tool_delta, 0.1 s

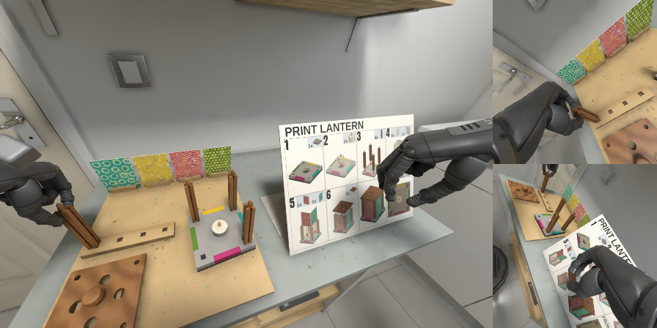R 271 190 193, 0 100 0, -82 0 57, 14, tips 15 32 125, 24 61 126, 6 61 125, -10 40 66, -22 39 60. L -327 261 193, 0 100 0, 28 0 -96, 8, tips 15 -31 124, 15 -65 125, 7 -43 74, -10 -40 66, -22 -39 60. Base. Head -10 21. Camera 397, 3 58 81, 100 -4 0

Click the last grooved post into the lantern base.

R500500500500500500499t500500499i500500499m500500500r501500500l500499500 L500500500500500500494t500497500i501505500m500500500r500500499l500500500 B500500500
